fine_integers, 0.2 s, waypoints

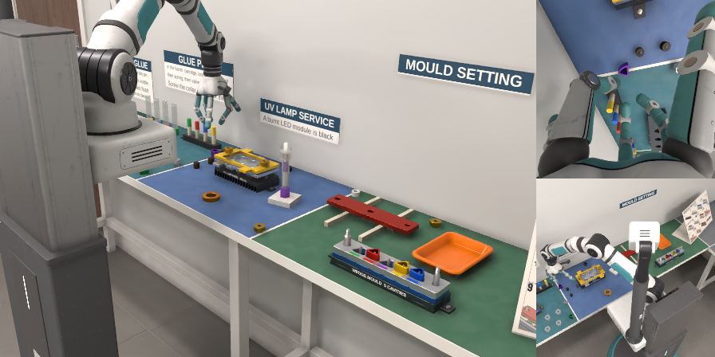R 615 343 136, 0 0 -100, -41 91 0, 35, tips 0 -25 146, 111 -36 131, 15 21 146, -15 20 146, -112 -36 129. Base. Camera -470 -1050 633, 64 67 -37, 72 -69 1
61478,34304,13584,6647,-30666,51,3486,0,-2532,14621,11126,-3608,13071,1494,2096,14646,-1493,2034,14620,-11229,-3633,12900,0,0,0

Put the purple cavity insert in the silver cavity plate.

61694,34570,9058,5446,-31000,-23,3562,0,-2382,14625,11255,-3632,13016,1536,2187,14675,-1508,2023,14592,-11172,-3610,12961,-23,-35,-2
